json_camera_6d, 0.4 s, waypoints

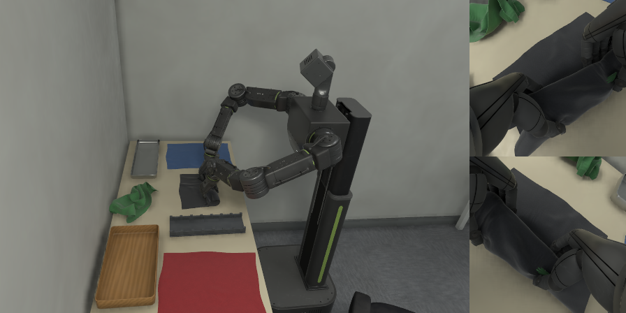R -123 125 1785, 38 85 37, -91 40 2, 22, tips 13 17 105, 19 57 107, 3 45 106, -10 46 102, -25 58 94. L -113 177 1700, 32 62 72, 93 -33 -13, 26, tips 14 -10 105, 19 -50 106, 3 -48 106, -11 -48 103, -25 -57 94. Base. Camera 1069, 7 -85 -52
{"right": {"position": [-0.123, 0.125, 1.785], "rotation": [0.132, 0.348, -0.928, -0.914, 0.404, 0.022], "gripper": 0.022, "thumb": [0.013, 0.017, 0.105], "index": [0.019, 0.057, 0.107], "middle": [0.003, 0.045, 0.106], "ring": [-0.010, 0.046, 0.102], "little": [-0.025, 0.058, 0.094]}, "left": {"position": [-0.113, 0.177, 1.700], "rotation": [-0.156, -0.712, 0.685, 0.935, -0.330, -0.131], "gripper": 0.026, "thumb": [0.014, -0.010, 0.105], "index": [0.019, -0.050, 0.106], "middle": [0.003, -0.048, 0.106], "ring": [-0.011, -0.048, 0.103], "little": [-0.025, -0.057, 0.094]}, "base": [0.000, 0.000, 0.000]}

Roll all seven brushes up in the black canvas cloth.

{"right": {"position": [-0.120, 0.125, 1.786], "rotation": [0.121, 0.348, -0.930, -0.894, 0.446, 0.051], "gripper": 0.022, "thumb": [0.013, 0.017, 0.105], "index": [0.019, 0.057, 0.107], "middle": [0.003, 0.048, 0.106], "ring": [-0.010, 0.046, 0.102], "little": [-0.025, 0.058, 0.094]}, "left": {"position": [-0.109, 0.176, 1.700], "rotation": [-0.171, -0.707, 0.686, 0.913, -0.375, -0.159], "gripper": 0.012, "thumb": [0.014, -0.017, 0.104], "index": [0.018, -0.047, 0.105], "middle": [0.003, -0.045, 0.105], "ring": [-0.010, -0.046, 0.102], "little": [-0.025, -0.057, 0.094]}, "base": [0.000, 0.001, 0.000]}
